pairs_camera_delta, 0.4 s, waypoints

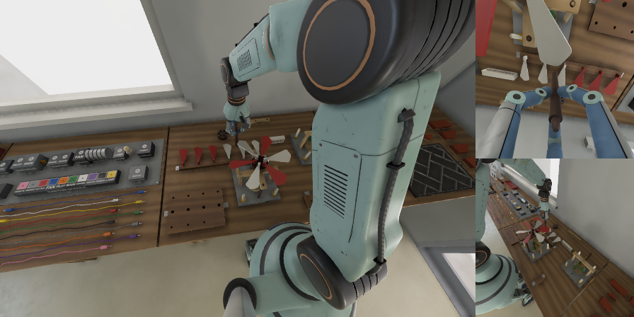R -5 -118 658, -1 51 86, -98 -16 9, 11, tips 0 -13 145, 12 7 145, -12 7 145. Base. Camera 754, 0 -51 -86

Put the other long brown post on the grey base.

position x=+159 y=-33 z=+1 rotation rx=+0.3 ry=+13.4 rz=+21.9 grip=-11 thumb thumb_x=+0 thumb_y=+8 thumb_z=-4 index index_x=-10 index_y=-5 index_z=-5 middle middle_x=+10 middle_y=-5 middle_z=-6 | base forward=+0 left=+0 turn_left=+0.0
